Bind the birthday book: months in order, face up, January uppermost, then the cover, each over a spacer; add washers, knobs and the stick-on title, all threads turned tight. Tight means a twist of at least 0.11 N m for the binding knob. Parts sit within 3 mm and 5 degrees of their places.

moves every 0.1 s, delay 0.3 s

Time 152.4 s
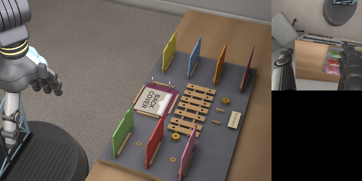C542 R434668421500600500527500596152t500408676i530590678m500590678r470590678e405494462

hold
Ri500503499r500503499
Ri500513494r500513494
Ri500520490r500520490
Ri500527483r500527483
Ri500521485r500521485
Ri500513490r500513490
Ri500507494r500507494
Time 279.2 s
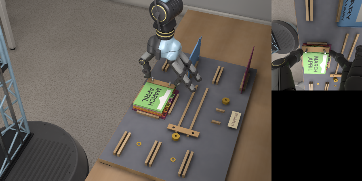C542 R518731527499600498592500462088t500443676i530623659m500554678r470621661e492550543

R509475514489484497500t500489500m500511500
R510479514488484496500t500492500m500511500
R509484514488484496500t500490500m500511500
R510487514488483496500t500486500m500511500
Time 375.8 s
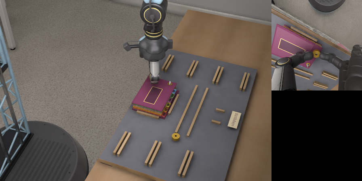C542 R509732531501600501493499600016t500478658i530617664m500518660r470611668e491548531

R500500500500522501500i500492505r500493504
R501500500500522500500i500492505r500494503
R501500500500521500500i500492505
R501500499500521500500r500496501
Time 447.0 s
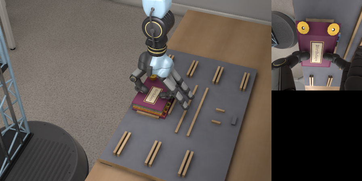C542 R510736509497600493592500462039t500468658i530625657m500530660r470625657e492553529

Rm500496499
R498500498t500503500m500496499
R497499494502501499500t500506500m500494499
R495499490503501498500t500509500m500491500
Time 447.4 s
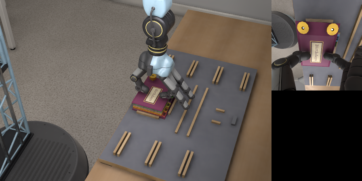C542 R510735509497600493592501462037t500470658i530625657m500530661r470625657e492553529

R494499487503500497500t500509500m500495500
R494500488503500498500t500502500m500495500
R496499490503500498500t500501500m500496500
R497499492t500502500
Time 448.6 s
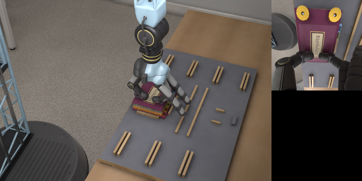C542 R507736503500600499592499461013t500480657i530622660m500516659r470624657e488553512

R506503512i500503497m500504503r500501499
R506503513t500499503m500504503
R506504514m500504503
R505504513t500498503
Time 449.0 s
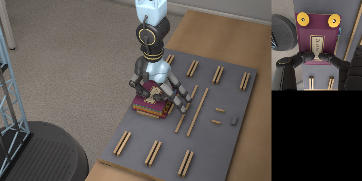C542 R508736506500600500592499461010t500482656i530623658m500515658r470624657e489553514

R505504513m500503503
R506504513
R506504514t500497503
R504504510
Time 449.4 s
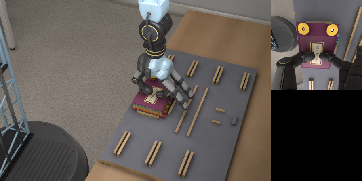C542 R510736510500600500592499461011t500482657i530625657m500517659r470625657e490553518

R502505506
R501505503
Rt500497503
Rm500503503
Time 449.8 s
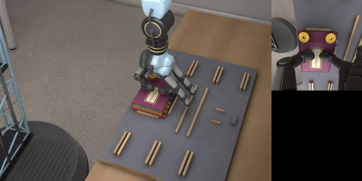C542 R512736515500600500592500461012t500482658i530625657m500517660r470625657e491553522

Rt500496503
hold
R500503501t500494503m500505503
R499495501t500490503m500509503
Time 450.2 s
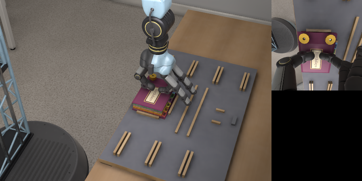C542 R512736515500600500592500461012t500482658i530625657m500517660r470625657e491553522

R499484501t500485504m500514503
R496469502t500486500m500515500
R493456502t500490499m500509498
R489447503t500492500m500507500
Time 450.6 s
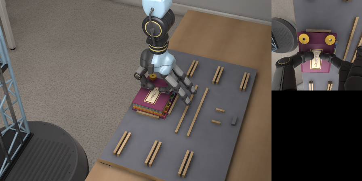C542 R512735516500600500592500461019t500478659i530625657m500520661r470625657e490552522

R489444504t500492507m500507507
R490447504t500490512m500505510
R491454504t500491514m500509514
R493465503t500491510m500511510
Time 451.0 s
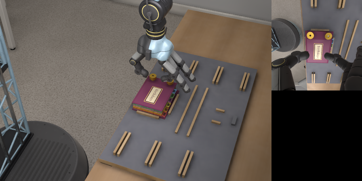C542 R510719516501600500592499461046t500464659i530625657m500534661r470625657e486537524

R495475502t500491505m500512506
R497487501t500490502m500511502
Rt500489500m500511500
Rt500488500m500511500
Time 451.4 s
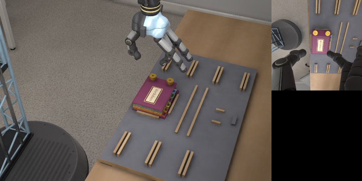C542 R506702518501600499592499461067t500453673i530625657m500544675r470625657e477519527

Rt500488499m500511500
Rt500488499m500511500
Rt500486500m500511500
R500500500m500512500
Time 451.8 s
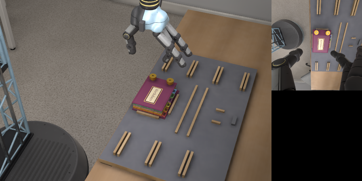C542 R505697518501600500592499461098t500439677i530625657m500560678r470625657e476516528

Rt500489500m500511500
Rt500490500m500511500
Rt500488500m500511500
Rt500490500m500509500
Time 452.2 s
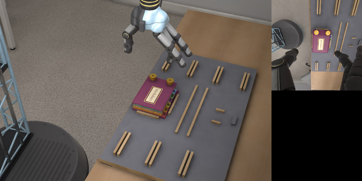C542 R505697518500600500592499461127t500424676i530625657m500574679r470625657e476516528

hold
Rt500497500m500501500
hold
hold
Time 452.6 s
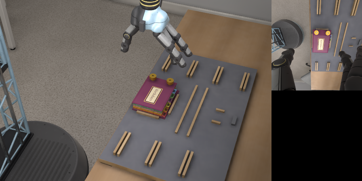C542 R505697518500600500592499461152t500410676i530625657m500589678r470625657e476516528

hold
hold
hold
hold
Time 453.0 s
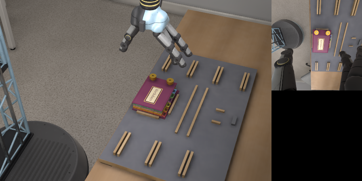C542 R505697518500600500592499461152t500407676i530625657m500590678r470625657e476516528

hold
hold
hold
hold
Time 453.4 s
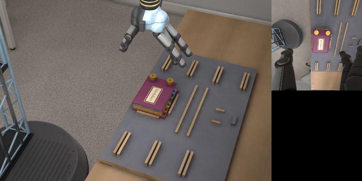C542 R505697518500600500592499461152t500407676i530625657m500590678r470625657e476516528

hold
hold
hold
hold
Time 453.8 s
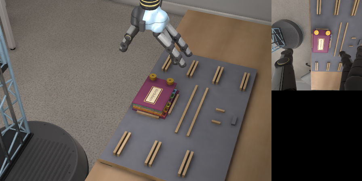C542 R505697518500600500592499461152t500407676i530625657m500590678r470625657e476516528

done
